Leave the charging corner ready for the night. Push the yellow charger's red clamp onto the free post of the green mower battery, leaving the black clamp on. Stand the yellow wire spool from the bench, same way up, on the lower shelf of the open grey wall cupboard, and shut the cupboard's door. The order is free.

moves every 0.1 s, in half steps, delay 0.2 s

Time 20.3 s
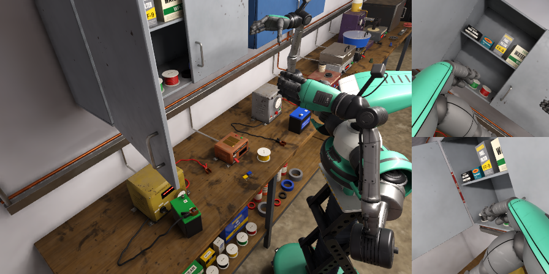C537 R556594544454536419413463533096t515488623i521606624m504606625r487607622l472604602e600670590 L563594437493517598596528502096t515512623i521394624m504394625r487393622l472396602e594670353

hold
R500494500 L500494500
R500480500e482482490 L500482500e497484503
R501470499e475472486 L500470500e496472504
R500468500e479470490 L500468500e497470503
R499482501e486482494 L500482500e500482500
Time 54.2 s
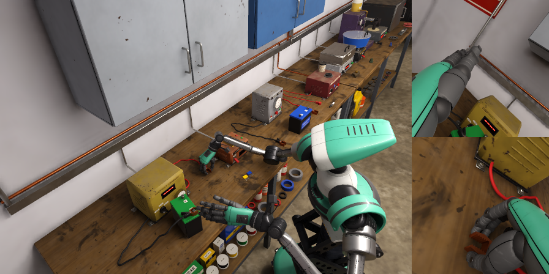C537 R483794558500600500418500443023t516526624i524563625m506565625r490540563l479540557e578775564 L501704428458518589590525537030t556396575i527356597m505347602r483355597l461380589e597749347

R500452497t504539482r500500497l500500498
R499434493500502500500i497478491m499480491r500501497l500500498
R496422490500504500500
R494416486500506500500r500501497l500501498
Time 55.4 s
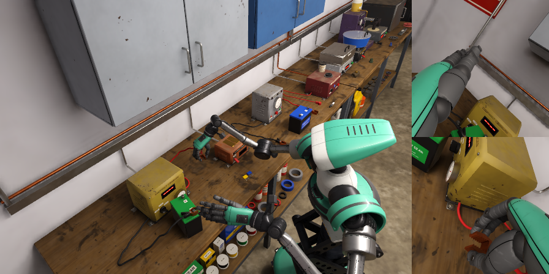C537 R477755545500600500409501458023t515527624i525563625m506566625r490542556l478541552e562759559 L501704428458518589590525537030t556396575i527356597m505347602r483355597l461380589e597749347

R482460425501526501500
R483468421500528500500
R482476416500528500500
R479480416501528501500
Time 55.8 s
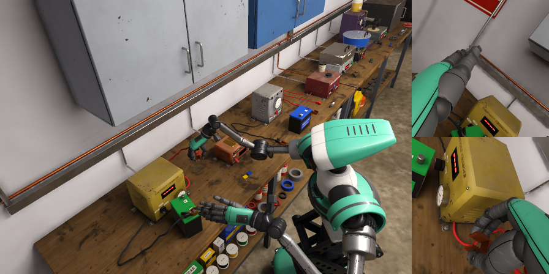C537 R473745530500600500403500476023t515527624i525563625m506566625r489543556l478542551e556753550 L501704428458518589590525537030t556396575i527356597m505347602r483355597l461380589e597749347

R476486416501530501500
R472492418501530501500
R465500422501528501500e485462450
R458510426499526501500e488450459
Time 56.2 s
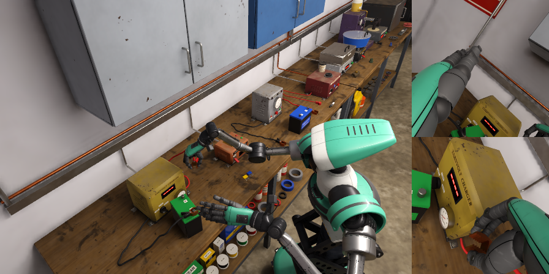C537 R468741512500600500400500498023t515527624i525563625m506566625r489543556l478542551e551748538 L501704428458518589590525537030t556396575i527356597m505347602r483355597l461380589e597749347

R455522438499522501500t506539482m499479489e490456456
R461530449500518503500
R472536463501514501500
R485532479
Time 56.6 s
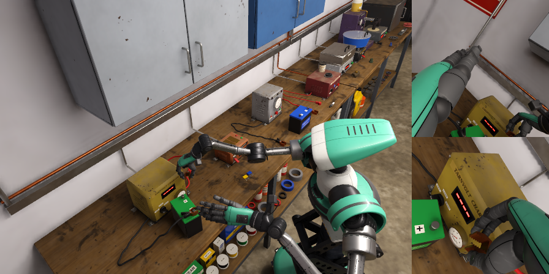C537 R459743497500600500401501517023t515527624i525563625m505566625r489543556l478542551e548738528 L501704428458518589590525537030t556396575i527356597m505347602r483355597l461380589e597749347

R493524493499502501500
R499512499
hold
hold
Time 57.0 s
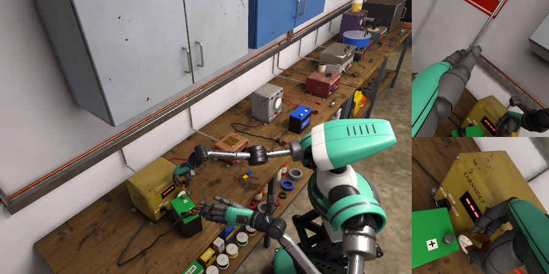C537 R455750491500600500403500524023t515527624i524563625m503565625r489543556l478542551e547738522 L501704428458518589590524537030t556396575i527356597m505347602r483355597l461380589e597749347

hold
hold
R497500486503500500500
R493502467506500500500
R492508458507500501500i496477491
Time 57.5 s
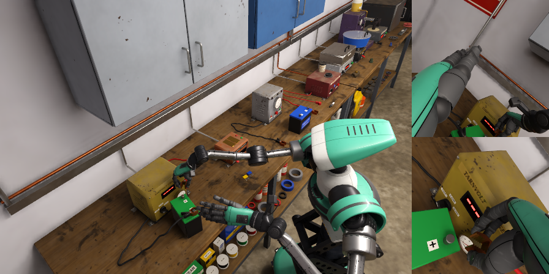C537 R455750491500600499403500524023t515527624i524563625m503565625r489543556l478542551e547738522 L501704428458518589590525537030t556396575i527356597m505347602r483355597l461380589e597749347

R493514459506502503500
R496518473504502501500
R497518489
R500512497
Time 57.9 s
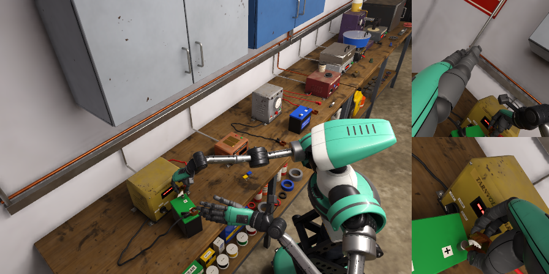C537 R453753484499600503403499524023t515527624i525563625m503565625r489543556l478542551e548735515 L501704428458518589590525537030t556396575i527356597m505347602r483355597l461380589e597749347

hold
hold
hold
R500498500503500500500
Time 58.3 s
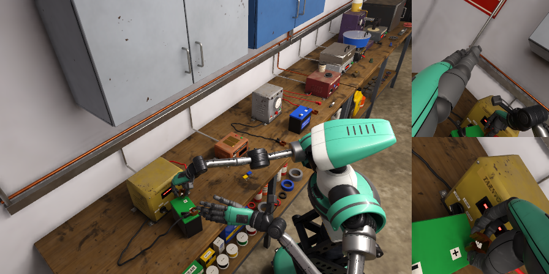C537 R453755482499600504403498524023t515527624i525563625m503565625r489543556l478542551e548736513 L501704429458518589590525537030t556396575i527356597m505347602r483355597l461380589e597749347

R500502500506500500500
R500506500e500494503
R500508500e499498507
R500508500e499502507
R500510500
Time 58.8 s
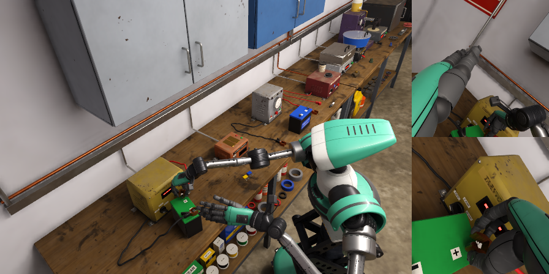C537 R453756482499600506403498524023t515527624i525563625m503565625r489543556l478542551e548735513 L501704428458518589590525537030t556396575i527356597m505347602r483355597l461380589e597749347

R500508500i495476490m502479490
R503510500
R503510500
R500510500i499477491m499481491
